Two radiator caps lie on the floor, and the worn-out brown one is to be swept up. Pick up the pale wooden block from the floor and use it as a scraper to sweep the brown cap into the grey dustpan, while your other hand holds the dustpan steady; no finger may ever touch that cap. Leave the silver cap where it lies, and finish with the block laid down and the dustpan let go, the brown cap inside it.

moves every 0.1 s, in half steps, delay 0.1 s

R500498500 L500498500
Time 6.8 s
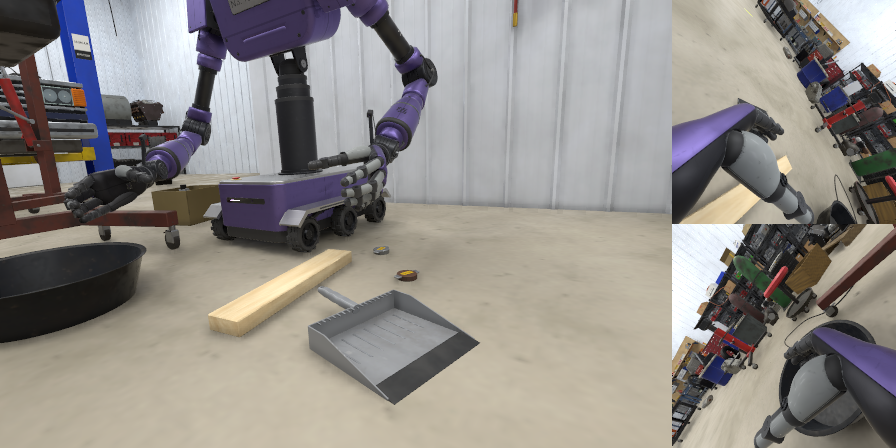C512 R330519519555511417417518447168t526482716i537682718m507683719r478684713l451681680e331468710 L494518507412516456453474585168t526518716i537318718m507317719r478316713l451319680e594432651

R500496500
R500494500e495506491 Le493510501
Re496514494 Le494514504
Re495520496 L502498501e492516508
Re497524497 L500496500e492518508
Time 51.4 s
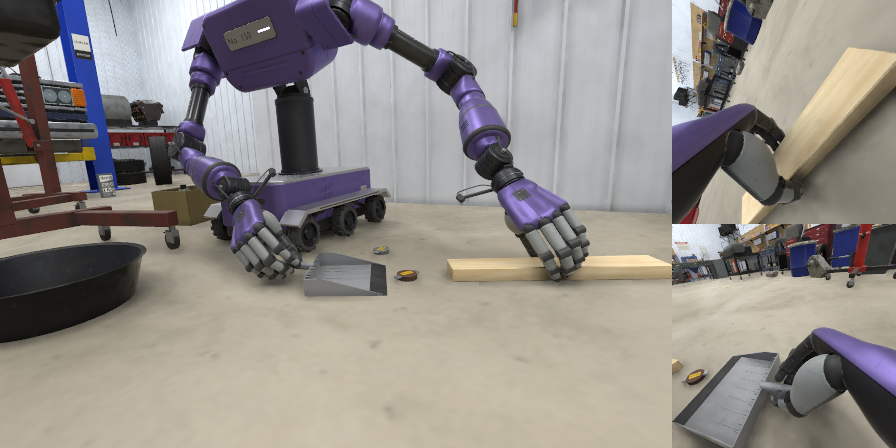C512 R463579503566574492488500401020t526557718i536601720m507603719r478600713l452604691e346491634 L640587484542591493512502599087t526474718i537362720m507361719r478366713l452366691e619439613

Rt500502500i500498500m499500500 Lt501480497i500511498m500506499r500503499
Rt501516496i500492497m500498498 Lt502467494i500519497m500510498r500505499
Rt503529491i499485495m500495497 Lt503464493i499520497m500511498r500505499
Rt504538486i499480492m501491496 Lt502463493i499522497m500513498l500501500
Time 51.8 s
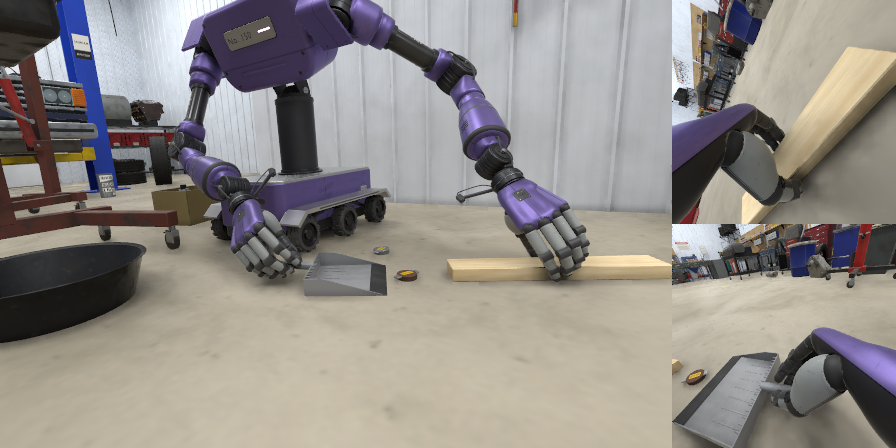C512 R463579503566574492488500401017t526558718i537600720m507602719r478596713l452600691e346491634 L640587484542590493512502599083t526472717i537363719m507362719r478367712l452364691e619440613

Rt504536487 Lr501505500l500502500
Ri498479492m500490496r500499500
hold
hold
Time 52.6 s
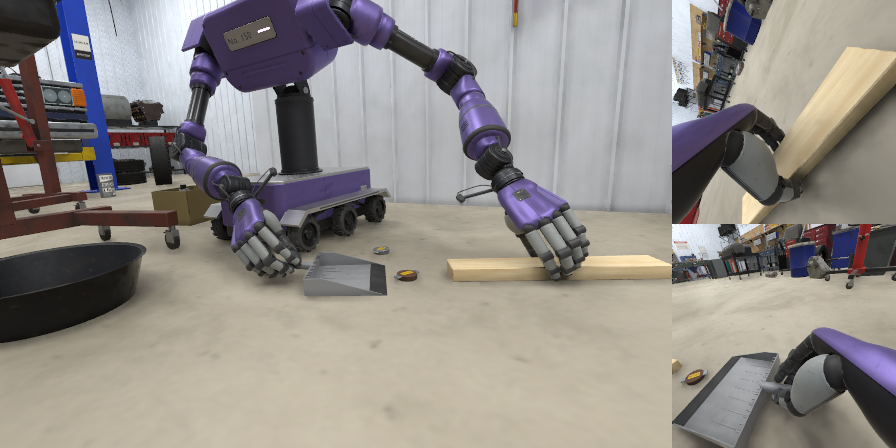C512 R463578503566575491487500401015t526560717i537600720m506602719r478596713l452600691e347491635 L640587484542590493513502599083t527472718i537363719m507363719r478368713l452365691e619439612

R506488501
hold
R502498501500498500500
R502498501
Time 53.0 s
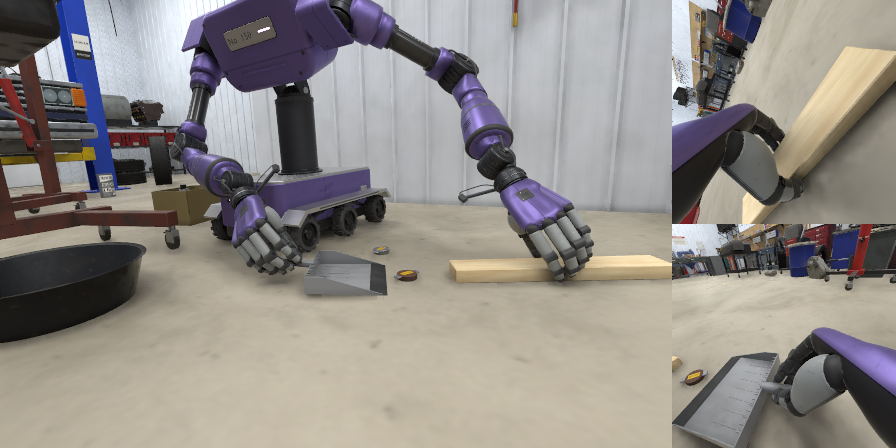C512 R464577503564577491487500401015t525560717i537600719m506602719r478596713l452600691e347492635 L641587482542590493512502599083t528472718i537363719m507363719r478368713l452365691e620439610

L501492498
R508498501 L512492497
R515498500 L524492495t499463493r500504499
R524498500 L532492497499502502500
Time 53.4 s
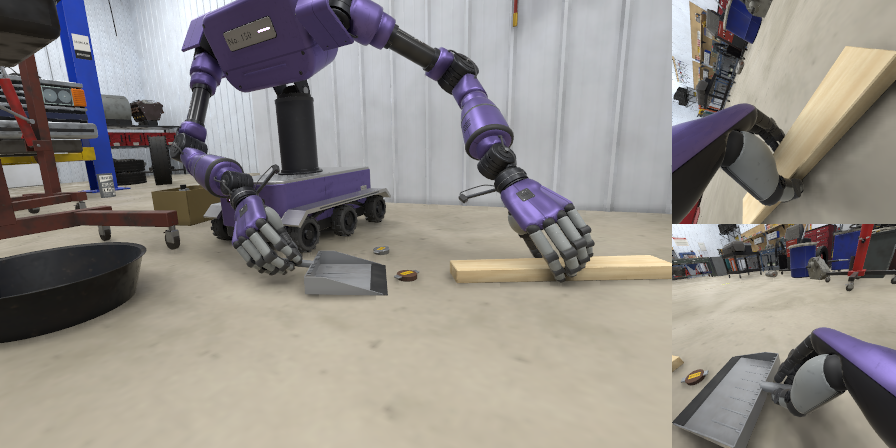C512 R465577503564576491487499401015t525560717i537600719m506602719r478596713l452600691e348492635 L643587482543590493512502599083t528472718i537363719m507363719r478369713l452365691e620439609

R525498498 L530492496
R524496500 L519492497
R520496500 L506492501
hold
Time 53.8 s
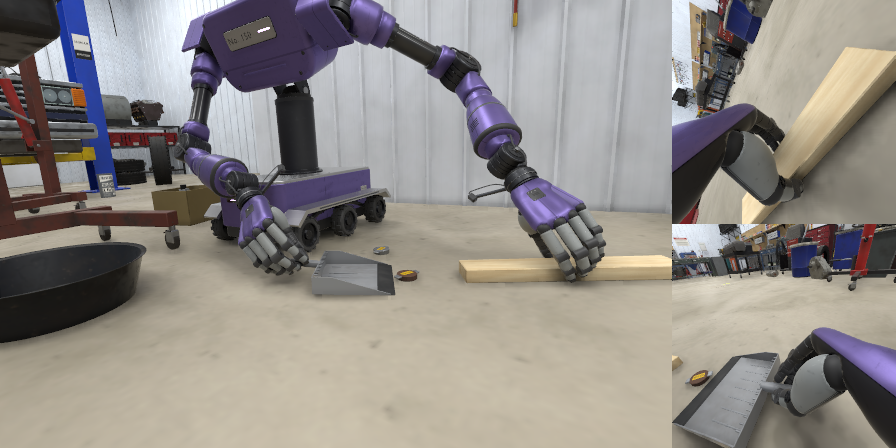C512 R470576502564576492488499401015t525560717i537600719m506602719r478596713l452600691e353492634 L648587481542591493513502599083t528472718i537363719m507363719r478370712l452365691e621437608

L490492502
L452492505t498462493r501503500
L399492510
R500496500502500501500 L321494519e470540537
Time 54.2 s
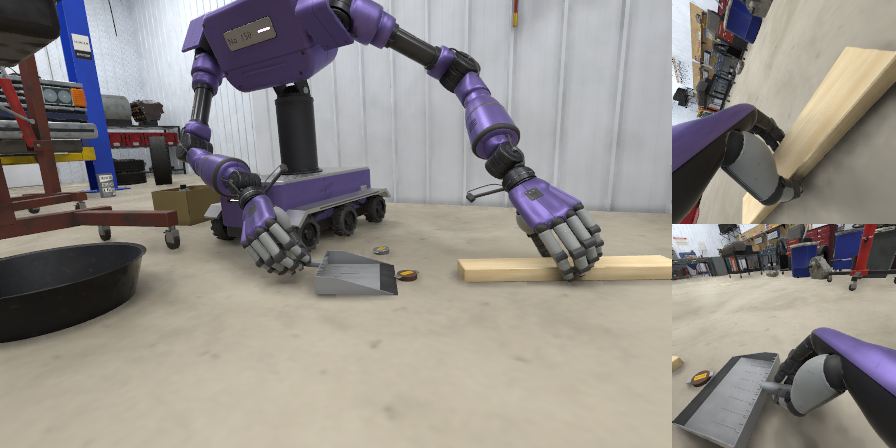C512 R470577502564576491487499401015t525560717i537600719m506602719r478596713l452600691e353492634 L644587482542591493512502599083t527472718i537363719m507363719r478370712l452365691e621438609

Rt506535487m501489495 L275494523e457558538
L334486514e472540514
R501498503 L438488506e501504487
Lt502463492m500512497e523478473
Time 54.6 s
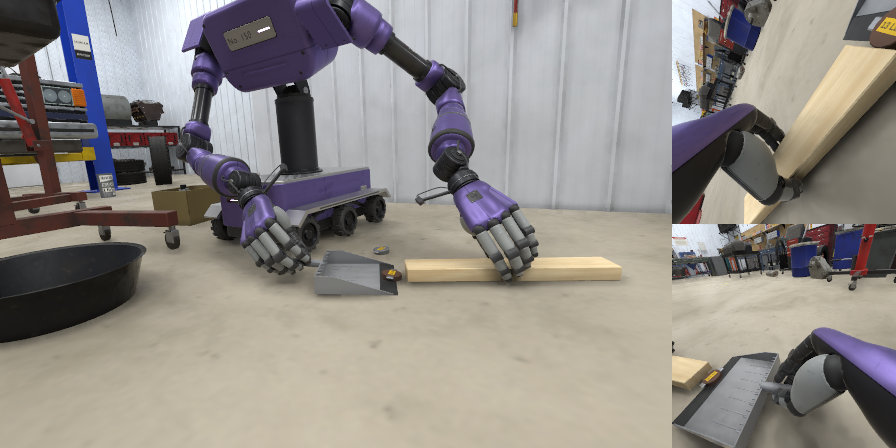C512 R470576502564576491487500401015t526560717i537600719m506602719r478596713l452600691e353492634 L606585486545589492512504599083t527471718i537363719m507362720r479370712l452365691e610450621

hold
hold
hold
L493490501500502504500
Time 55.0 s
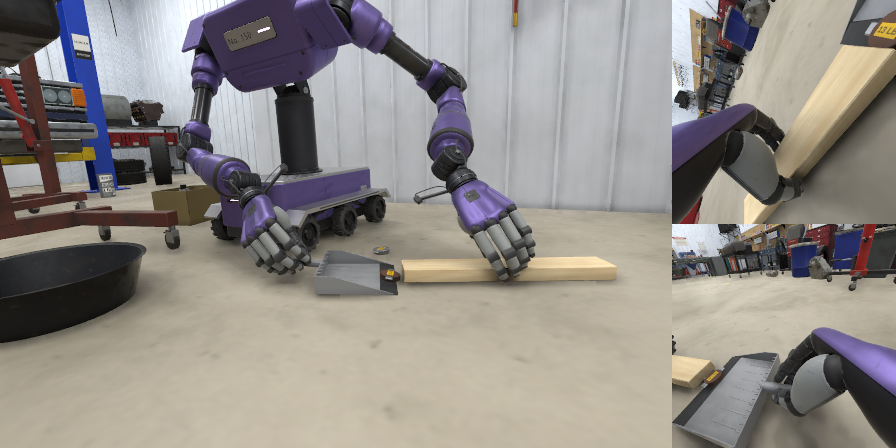C512 R470577502564577491487499401015t526560717i537600719m506602719r478596713l452600691e353492634 L607586486542590493513502599083t529471718i537363720m507362720r479371712l452365691e613448619

L486486502
L472486503500500504500t499463493
L461490505
L456494505e493514490
